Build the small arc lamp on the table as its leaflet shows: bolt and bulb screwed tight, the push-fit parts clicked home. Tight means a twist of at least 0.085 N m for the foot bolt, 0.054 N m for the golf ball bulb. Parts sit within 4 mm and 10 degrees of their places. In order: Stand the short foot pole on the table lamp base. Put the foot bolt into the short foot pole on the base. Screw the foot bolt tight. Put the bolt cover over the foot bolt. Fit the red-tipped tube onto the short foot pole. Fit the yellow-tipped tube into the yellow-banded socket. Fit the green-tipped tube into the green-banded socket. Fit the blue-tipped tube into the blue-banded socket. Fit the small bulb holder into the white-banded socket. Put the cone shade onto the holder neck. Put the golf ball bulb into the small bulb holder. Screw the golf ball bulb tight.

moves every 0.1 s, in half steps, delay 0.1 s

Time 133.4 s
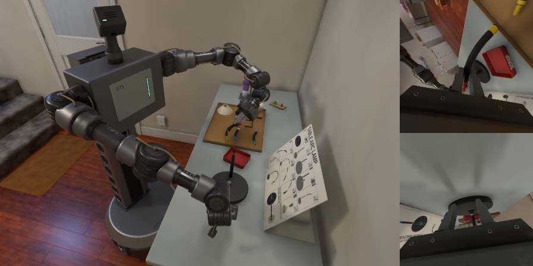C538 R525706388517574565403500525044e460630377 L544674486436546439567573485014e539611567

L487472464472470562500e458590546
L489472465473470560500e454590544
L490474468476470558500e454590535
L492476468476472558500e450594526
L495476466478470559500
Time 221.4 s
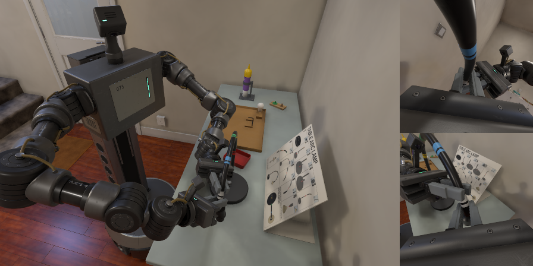C538 R516641349570547554569476432015e404594329 L516631349519479404405471488014e525645475

R502480517501496494500
R502482517504488500500
R501482519504482505500
R501482519504480505500
R500480518504480505500
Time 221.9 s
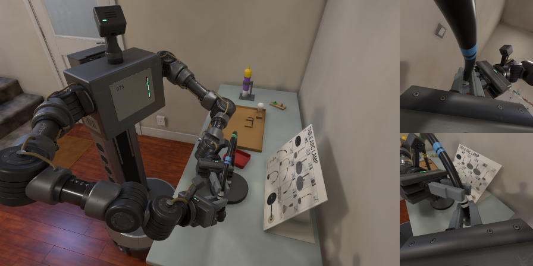C538 R516641349568548555570476433015e405592329 L516631349519479404405471488014e525645475

R500480518505484503500
R501480516504494497500
R502480517501504489500
hold
hold
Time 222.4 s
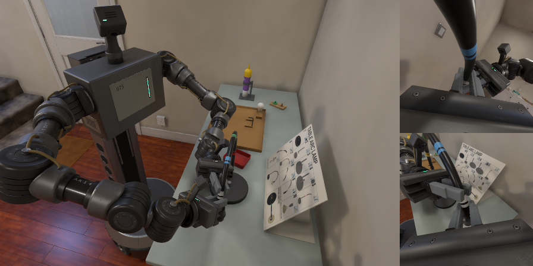C538 R516641350566549557573478435015e407592330 L516631349518479404405471488014e525645475

hold
hold
hold
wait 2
R502486513500496496500 L498512490504498500500
R500492509499498497500 L498508495503496499500
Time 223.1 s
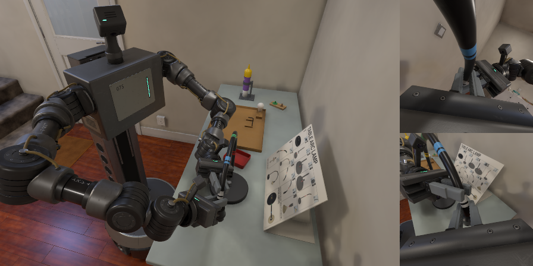C538 R516641350566549557572477435015e406592330 L516631349518479404405471488014e525645475

R500496504498498499500 L499504497501496498500
R499500502 L499500502498496499500
R498502499497500501500 L500498504
R497504496 L502496505496496498500
R497504496496500503500 L502494505
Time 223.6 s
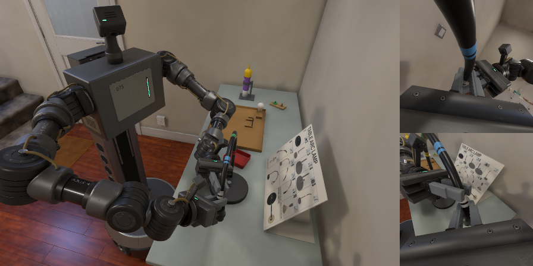C538 R516641350566549556572477435015e406592330 L515631350519478404405472487014e525645476

hold
hold
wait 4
R498502499500494504500 L501498503500498500500
R497500501501490507500 L502500501
R499500502502490505500 L502500501
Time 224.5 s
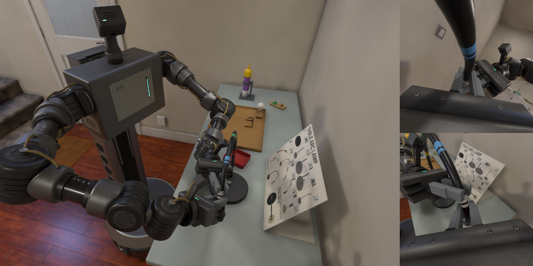C538 R516641350565550557574477436015e407591330 L515631350519478404405472487014e525646476

hold
hold
hold
hold
hold
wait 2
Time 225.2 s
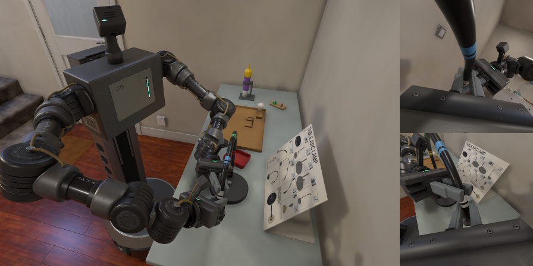C538 R516641350561551560577479439015e409591331 L516631350519478404405472487014e525646476

R499498502500500500519 L500500500500498500520
hold
hold
R498500499
hold
hold
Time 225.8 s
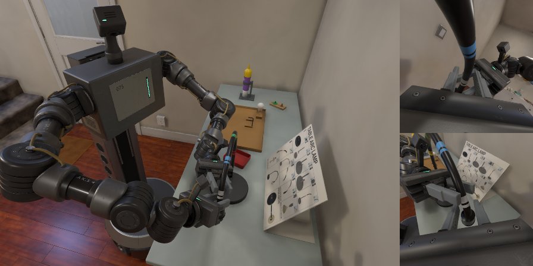C538 R516641350561551560577479439034e409591331 L516631350520478404405472487034e525646475

R497496496 L498500508
R481482481 L491510543
R462466462 L481526578503500504500e525522559
R453460457 L468558594511496513500e521536568
R459464462 L461586590523494521500e509546564
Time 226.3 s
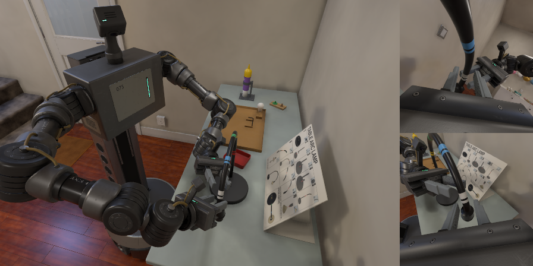C538 R512638346561551560577480439034e406589330 L514634357520479404405471486034e527648481

R475478478 L465610583532492529500e499550561
L477616585535490532500e500544564
R501500498 L496610597533490531500e509532577
L512598610530492529500e518520593
L521584618527492526500e525504606
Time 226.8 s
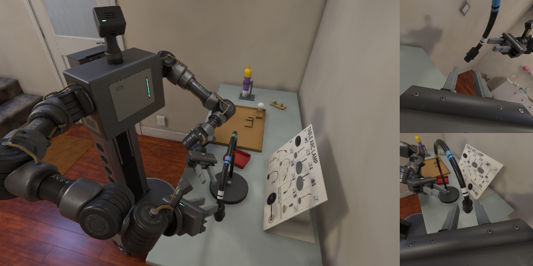C538 R506633341561551560577479439034e401587329 L508656377528505404414458473034e529659498

L522578620525494525500e527492612
L524570626525494522500e529478617
L525564629523494521483e527466621
L525558633523494521500e524452621
L525552636523494521500e519442621
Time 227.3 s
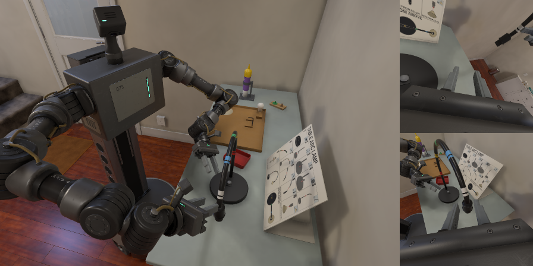C538 R507634341561551560577479439034e401587330 L514676409529534411426448456034e535656525

L524546637521494520500e515432621
L522542638520494517500e506426621
L521538640520494517500e495422620
L519534639520496517500
L520530642519496519500
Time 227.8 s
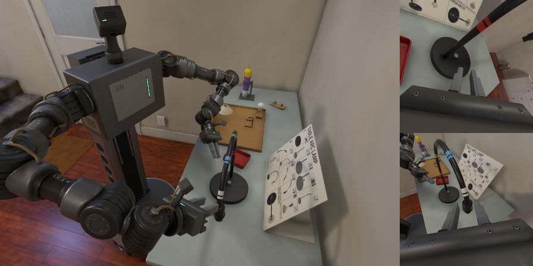C538 R507633341561551560577479439034e401587330 L519687443527553420437446443017e538641555

L519526644519494519500
L518520645520494517500
L514518643518496517500
L515514646518496517500
L514510643518496517500
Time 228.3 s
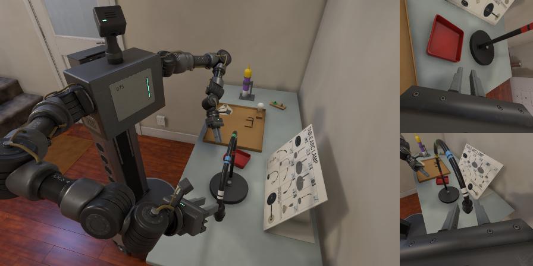C538 R507633341561551560577479439034e401587330 L524693478521569430448448433017e526622585

L515504646518494517500
L514502643518494517500
L514498643518494517500
L514496641518496517500e409462556
L517492643517496516500e414468543
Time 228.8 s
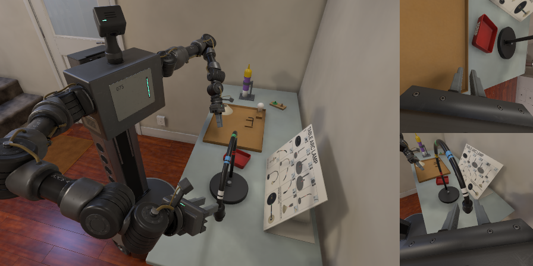C538 R507633341561551560577479439034e401587330 L528694513514580442458452423017e504607606

L520490642517496516500
L523486641517496516500
R500500500 L524484637517496516500
L528480639517496516500
L532478637518496514500e487480502
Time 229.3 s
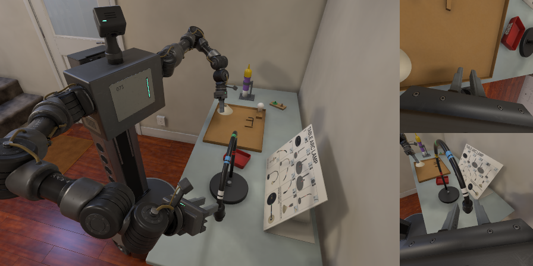C538 R507633341561551560577479439034e401587330 L533691548504589454466458416017e487598614

L533478638518496514500e501484498
L532482632515496515500e514486494
L528506619515496515500e531494489
L522536591514496512500
L513558548
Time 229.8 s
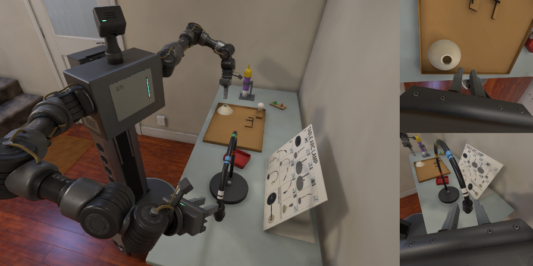C538 R506633341561551560577479439034e401587330 L540687581495594466474466410017e488594613

L504560509
L499540493
L498516495
hold
hold
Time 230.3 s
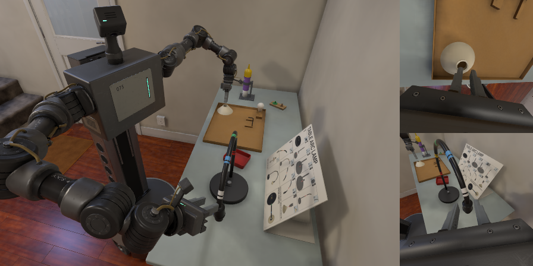C538 R507634341561551560577479439034e401587330 L541697586492595469476468408017e493598611

hold
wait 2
L498512495502500501500
L498526490
L498536487
L499534488
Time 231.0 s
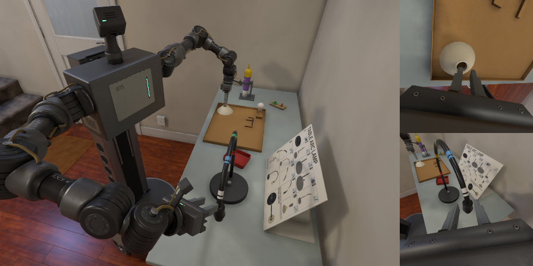C538 R506633341561551560577479439034e401587330 L541699585492595470476469408017e495598611

L498528490
L498522492500500500497
hold
L499504497500500500497
L500500500
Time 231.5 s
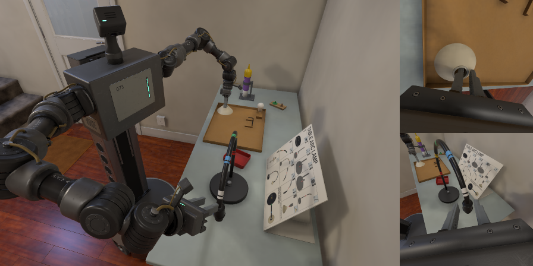C538 R507634341561551560577479439034e401587330 L541706583492595470476469408014e497601610

L500500500500500500497
hold
R495506502502498501540 L499494502
R476536507506496501540 L499458502
R452570513512492499540 L498418495
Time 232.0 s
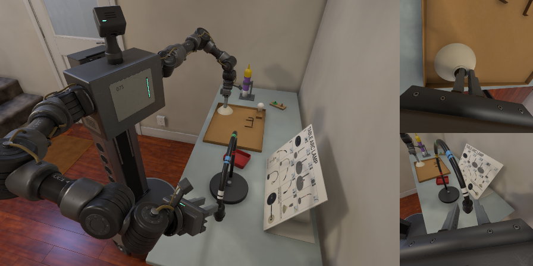C538 R506634341561551561577480440034e401587329 L541706583492595470476469408010e497601610

R433598523520488497540 L495398463497502501500
R428606534522486496538 L485406426494506503500
R434612551527484496500 L480434392490510506500
R447606569527482496500 L479464373486512509500e523518492
R460600585529480497500 L477482363486514509500e537530486
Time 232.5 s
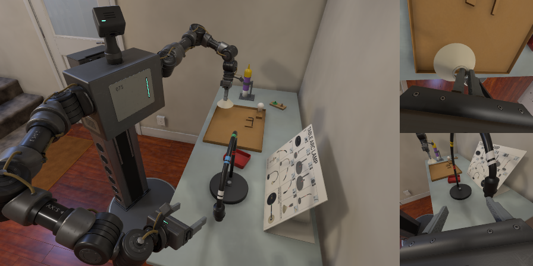C538 R493653347556541572582486444088e393603326 L539687574490594468474467409010e492596611

R468594599530480495500 L477482359486514509500e547532480
R479586609530480495500 L475480360489514508500
R489576614530480495500 L477478359489514508500
R508558622530480495500 L478480362490516506500
R523542628527482496500 L480480363490516506500
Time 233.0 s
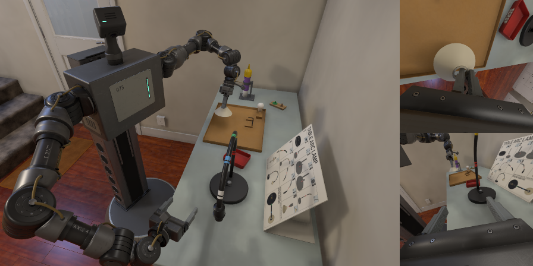C538 R485678373542517589591496458090e397627328 L532681537479590461466456417010e504603606

R536514628522486498500 L479478364493516505500
R538492620517490498500 L476476365493516505500e585534425
R533474597 L472474365495516504500
R522470566 L471472367496518503500
R510478532500500500500 L468472368497518501500
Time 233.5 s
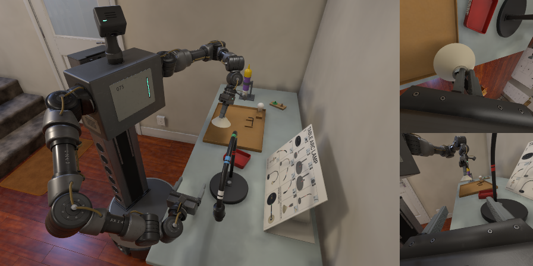C538 R493682403532500595595500468090e410641336 L527676503470586459457449425010e525612589

R503490511 L468470368497518501500e576514377
L465472370500518500500e569490369
L463470369501518498500e563470359
L461470373502518496500e553466354
L459470376502518496500e539456353
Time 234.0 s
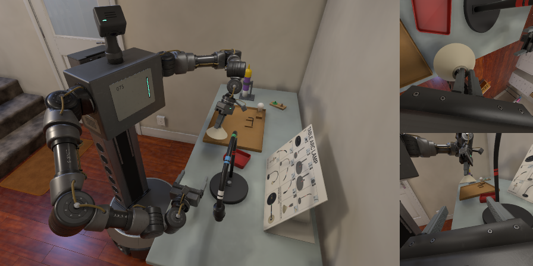C538 R494679407532500595595500468090e412640337 L519669474464586464447449432010e543613557

L455472379503518495500e526454349
Re501500498 L454474378505520491500e512458341
L447478377506520489500e495450334
L446480376507520488500e480440338
L446480376508520484500e462438333
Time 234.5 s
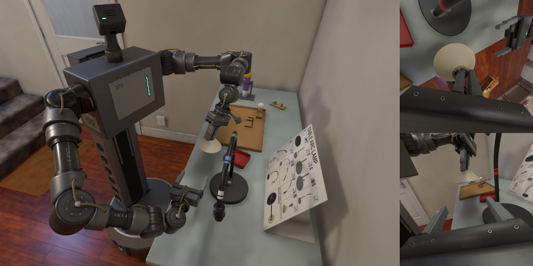C538 R494679407532500595595500468090e412640337 L507663440463589474433455441010e548603517

L446490381508522481500e444446332
L448504384509522478500e425440338
L453512389509522475500e411442348
L463516408508518477500
L472514433505514482500
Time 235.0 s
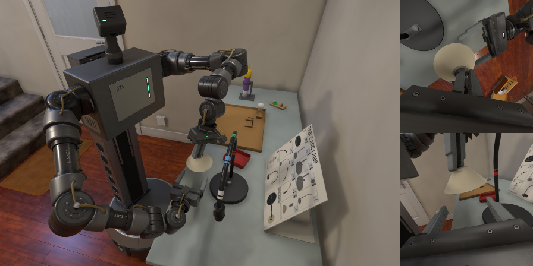C538 R494679407532500595595500468090e412640337 L494661411475596487417472452010e533587477

L487508466503508490500
L497504489
hold
L502500501
hold
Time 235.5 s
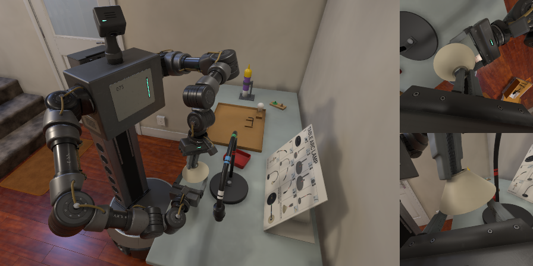C538 R494679407532500595595500468090e412640337 L490663402482598492412480457010e523585465

hold
hold
hold
R504494505503502495500 L501500503500500500495
R509490509506502489500 L500500500500500500495
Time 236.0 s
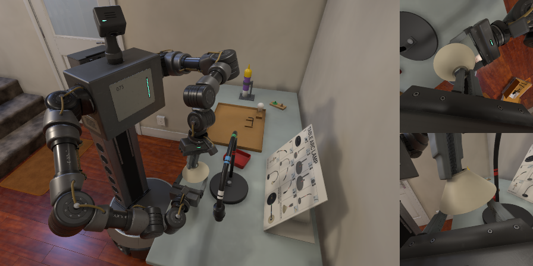C538 R494679407532500595595500468090e412640337 L490663402482598491412480457010e523585465

R510486512507502486500 L500500500500500500495
R511486513506502485500
R510484512505502487500
R509482509506502489500
R503484506504502493500
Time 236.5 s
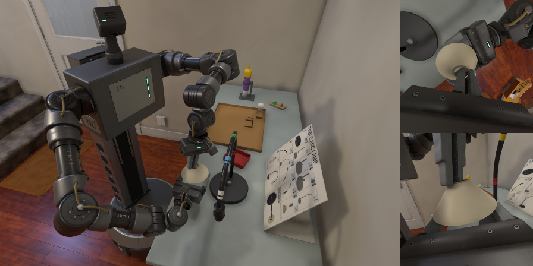C538 R497675409533492594594491466090e413644338 L490663402482598491412480457008e523585465

R501488503 L500500500500500500509
hold
R500496500501500498500
hold
L500494500
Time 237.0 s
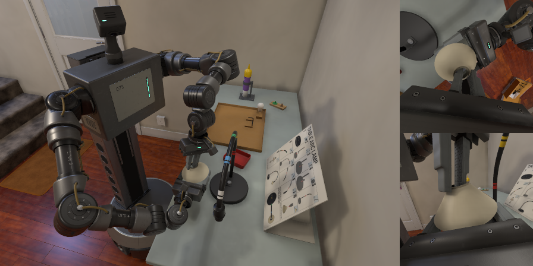C538 R497673410534489594593489465090e412644339 L490663402482598491412480457017e523585465

L505470503
L511442506e494450515
L512430507e491436520
L512440504496500498500e491442520
L516468483481502490500
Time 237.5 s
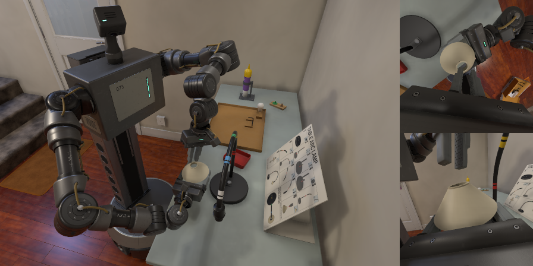C538 R497673410534489594593489465090e412645339 L492653403482598491412480457017e522577467

R500502496500502500500 L522494459462502482533e524508527
R501508478501512503500 L528508443446502474500e538530531
R502514454499522506500 L531508437439502470500
R506518433499530506500 L530504435437502469500
R514518422499530506500 L527502433435502470500
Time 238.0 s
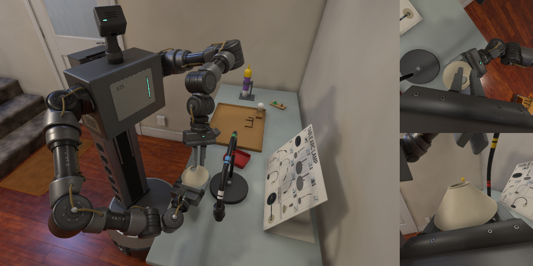C538 R498675404543490590589491456090e408645337 L498651391499589455408482466017e528578474

R523520417500528504500 L528502434435504470500
R531516417500526504500 L529502436435504468500e532578521
R532516422500524504500 L529498441437502469500e529590522
R530512426500522504500 L523498444439502470500e528620528
R529510432498518504500 L522496450442502474500e526648536
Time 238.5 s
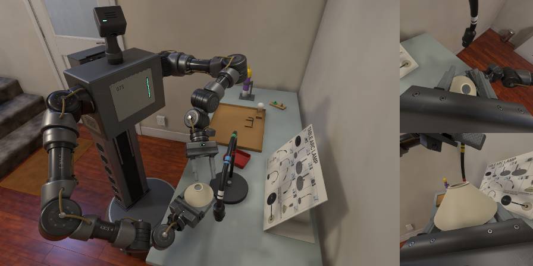C538 R504679384563493578578494437090e401647336 L505651375515552416403491477050e535594479

R528510438498516504500 L523498456446502474500e510658528
R532508440499516502500 L528498456450500476500e491646513
R532512435501516503500 L527500444451500476500e469630486
R537510427501518503500 L526494430455500478500e455596460
R539510421500518504500 L522494428470500484500e456554450
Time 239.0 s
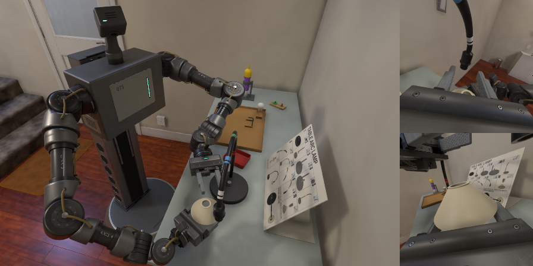C538 R511682368573495568568496427090e402649337 L510651362520509403402501480050e536628482

R540506424498516504500 L515496438e467520455
R537488434499512502500 L508498464495500497500e480508474
R530470448499510502500 Le491500486
R516458470 L500500500
R504462488500504500500
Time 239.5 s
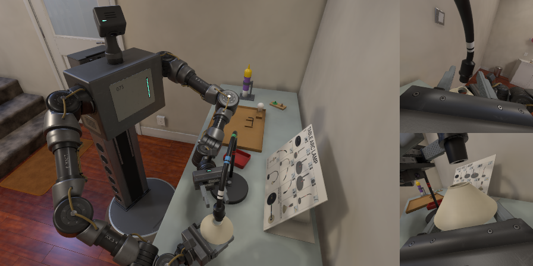C538 R520679351580497560560497420090e409650340 L513651352521498402402504479050e529634474

R499476497500502500500
R500490500
hold
hold
hold
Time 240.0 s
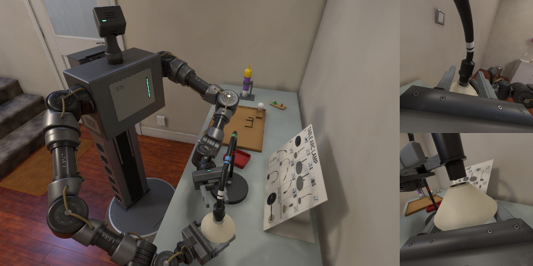C538 R520675350581497559559497419090e407646337 L513651352521498402402504479050e529634474

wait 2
R505496503506500494500
R509494505509500487500
R510494507511500483500
R511492506511500483500
R511492506511498483500
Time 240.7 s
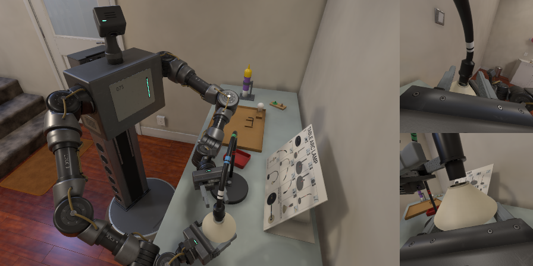C538 R521675351580489559559497419090e409651341 L513651352521498402402504479050e529634474

R509492505510500485500
R505494503
R502490501502500496500
R498490499
R497490501
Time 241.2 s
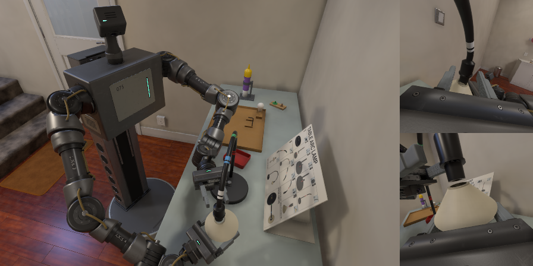C538 R523673352578477558559496419090e413657346 L513651352521498402402504479050e529634474

R496494498
R493498496
R490500493494500506500
R489502492490500515500
R490500493487502516500
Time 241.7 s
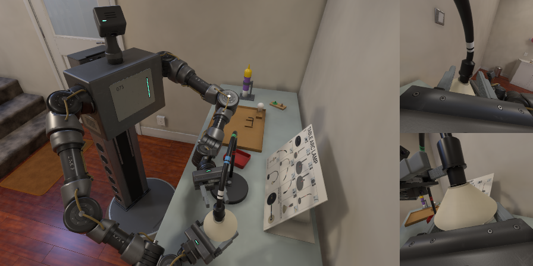C538 R522672351578479558559496419090e411655344 L513651352521498402402504479050e529634474

R491502495491502513500
R493502496492500511500
R496500495493500510500
R496498498
R498494499
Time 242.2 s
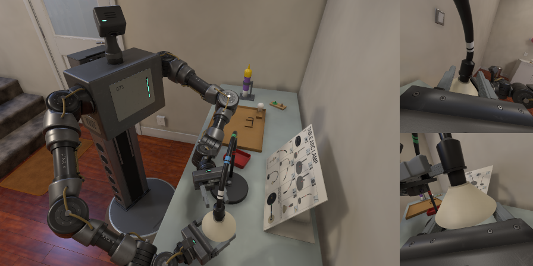C538 R520672350580493559559496419090e407647338 L513650352521498402402504479050e529634474

R498492499
R500492500
hold
hold
hold
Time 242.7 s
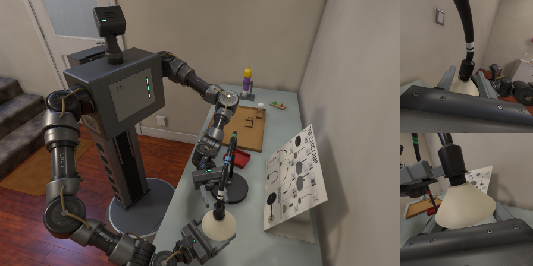C538 R519671349581494559559496419090e406646337 L513650352521498402402504479050e529634474

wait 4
R501496503 L502498488
R503494504 L503496472
R504492505 L504496466498500499500
R504492502499500502500 L506498467
R504492505 L505498473
R504492502 L505498478
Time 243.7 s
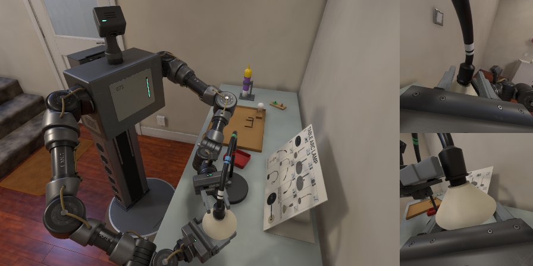C538 R520670350581494559559496419090e406645336 L514650347521498402402504479050e526635470

R503496504 L502500488
hold
hold
L499500502499500502460
L499500502500500500460
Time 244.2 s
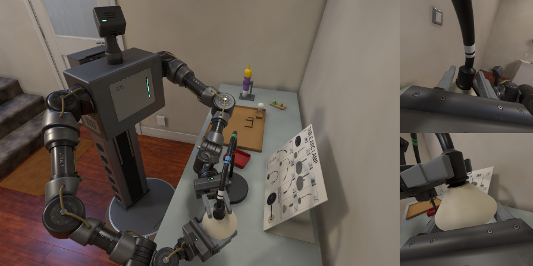C538 R521669350581495559559496419090e406644336 L514650343521497402402504479050e524635468

L500500500500500500460
L500498500500500500465
R500498500
R500492500 L500502500
R499486502 L500504500502500501500
